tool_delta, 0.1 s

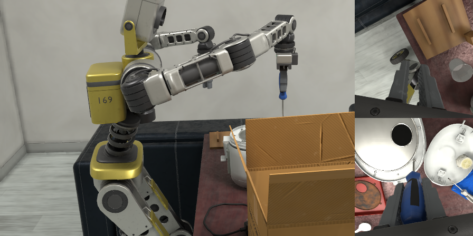R 322 494 1656, -2 100 1, 17 0 99, 24. L 84 574 2014, -1 100 0, 72 0 -70, 15. Base. Camera 817, -2 33 94, 100 7 0

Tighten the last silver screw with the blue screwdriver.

R500499500500500444476 L500500500 B500500500
